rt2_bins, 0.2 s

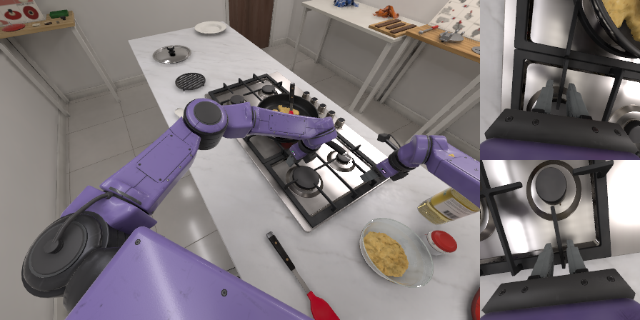R 642 -249 957, 14 19 -97, 81 -59 0, 28. L 592 20 957, 13 18 -97, 81 -59 0, 28. Base. Head 25 54. Camera 118 30 1546, 53 25 -81, 42 -91 0

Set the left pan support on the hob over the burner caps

0 128 128 146 128 129 128 178 127 128 146 129 127 128 178 128 128 128 128 128
